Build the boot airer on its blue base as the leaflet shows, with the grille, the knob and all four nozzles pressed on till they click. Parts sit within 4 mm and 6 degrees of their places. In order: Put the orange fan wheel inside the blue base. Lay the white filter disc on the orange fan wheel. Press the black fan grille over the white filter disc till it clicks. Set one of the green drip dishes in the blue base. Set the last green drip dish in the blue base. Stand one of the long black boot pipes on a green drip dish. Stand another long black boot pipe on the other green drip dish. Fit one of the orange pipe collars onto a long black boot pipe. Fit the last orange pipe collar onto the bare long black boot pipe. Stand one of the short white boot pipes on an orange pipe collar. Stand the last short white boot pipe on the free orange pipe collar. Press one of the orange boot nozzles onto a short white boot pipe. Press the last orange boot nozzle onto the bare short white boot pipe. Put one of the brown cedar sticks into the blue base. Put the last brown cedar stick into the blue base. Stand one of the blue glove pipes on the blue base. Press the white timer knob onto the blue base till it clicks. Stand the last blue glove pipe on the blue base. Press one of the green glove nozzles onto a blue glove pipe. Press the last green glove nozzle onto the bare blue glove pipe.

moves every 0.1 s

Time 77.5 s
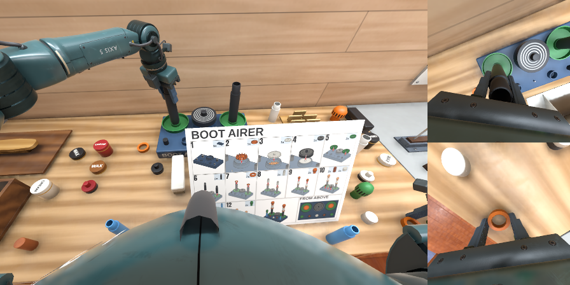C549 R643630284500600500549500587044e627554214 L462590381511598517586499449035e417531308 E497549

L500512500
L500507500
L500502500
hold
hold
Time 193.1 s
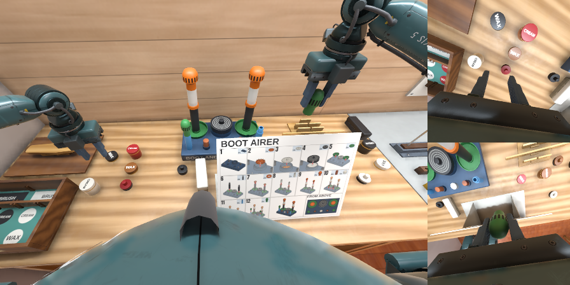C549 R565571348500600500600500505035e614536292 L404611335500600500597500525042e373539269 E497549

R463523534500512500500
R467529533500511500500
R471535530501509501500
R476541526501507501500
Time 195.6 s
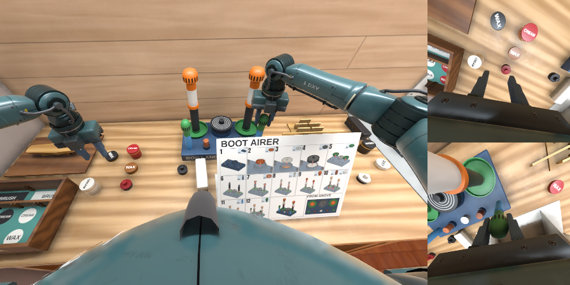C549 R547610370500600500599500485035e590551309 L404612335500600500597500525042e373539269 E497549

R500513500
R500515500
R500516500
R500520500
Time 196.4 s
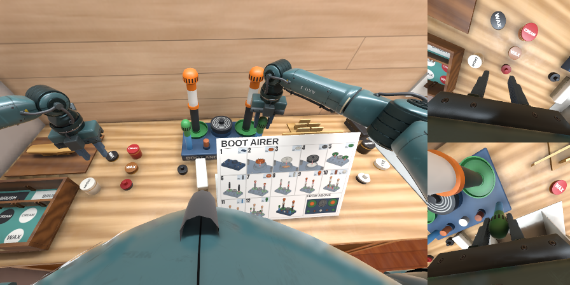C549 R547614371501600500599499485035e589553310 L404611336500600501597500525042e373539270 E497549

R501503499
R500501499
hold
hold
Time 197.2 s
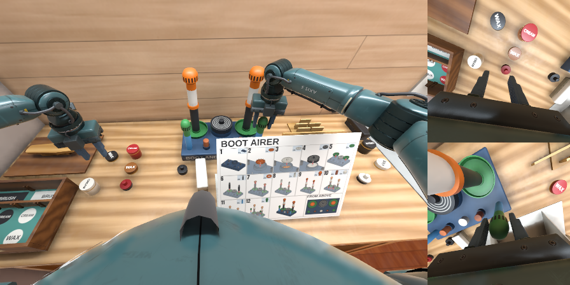C549 R547614370500600500599500485049e590553309 L404611335500600500597500525042e373539269 E497549

R500496500
R500492500
R500479500
R501465499
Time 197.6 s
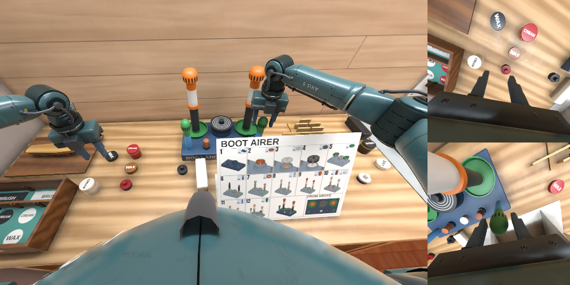C549 R547609370500600500599500485052e590551309 L404611335500600500597500525042e373539269 E497549

R505457496
R511455493
R519457487
R526460482
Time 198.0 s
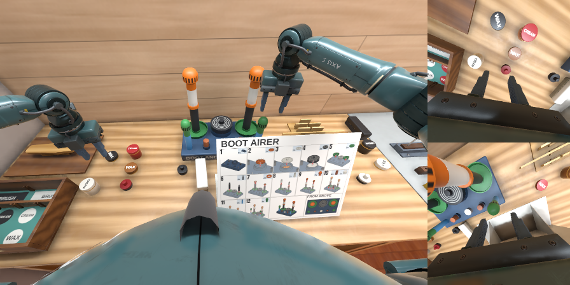C549 R552590367500600500599500485052e596543307 L404612335500600500597500525042e373539269 E497549

R530463479500500500500
R531464478
R533466477
R534467477e525485477 Le500501500
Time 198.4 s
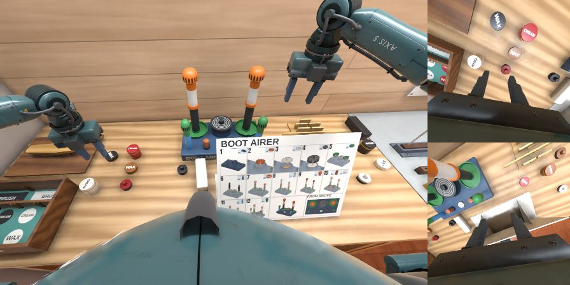C549 R565574357500600501599500485052e609537298 L404612335500600500597500525042e373539269 E497549

R535468476e525479474
R534471476e522482475
R530477479e518486477
R524485484e514489480
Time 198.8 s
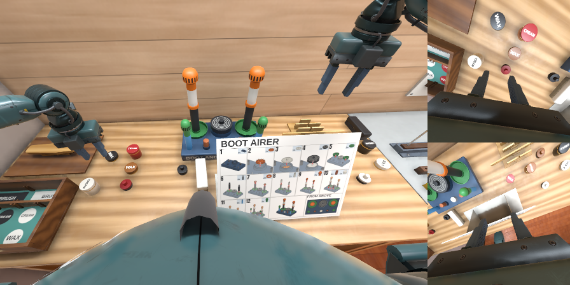C549 R580561347500600500599500485052e618530287 L404611335500600500597500525042e373539269 E497549

R514493491
hold
R500500500
hold
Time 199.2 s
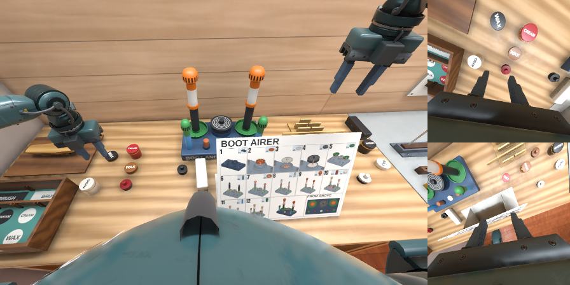C549 R584559345500600500599500485052e621528284 L404611335500600500597500525042e373539269 E497549

hold
hold
hold
hold
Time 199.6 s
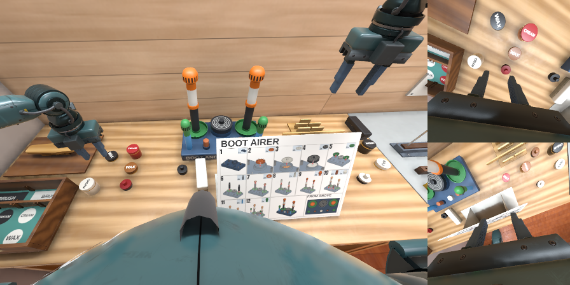C549 R583559345500600500599500485052e620528284 L404611335500600500597500525042e373539269 E497549

hold
hold
hold
hold
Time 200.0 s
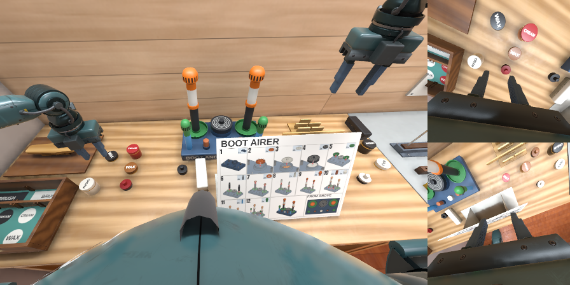C549 R583559345500600500599500485052e621528284 L404611335500600500597500525042e373539269 E497549

done
